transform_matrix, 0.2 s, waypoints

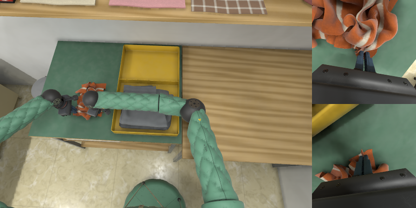R 642 369 15, 3 14 -99, -97 23 0, 2. L 636 516 15, 2 -14 -99, -99 -15 0, 6. Base. Camera 303 -6 1046, 37 3 -93, 6 -100 -1
right matrix: -0.229 -0.973 0.035 0.642 -0.963 0.232 0.135 0.369 -0.140 -0.002 -0.990 0.015; gripper: 0.002
left matrix: 0.153 -0.988 0.021 0.636 -0.979 -0.154 -0.136 0.516 0.137 0.000 -0.991 0.015; gripper: 0.006
base: 0.000 0.000 0.000

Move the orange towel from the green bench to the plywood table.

right matrix: -0.224 -0.974 0.032 0.642 -0.965 0.226 0.135 0.369 -0.138 0.000 -0.990 0.017; gripper: 0.001
left matrix: 0.147 -0.989 0.023 0.634 -0.979 -0.149 -0.142 0.516 0.143 -0.001 -0.990 0.015; gripper: 0.007
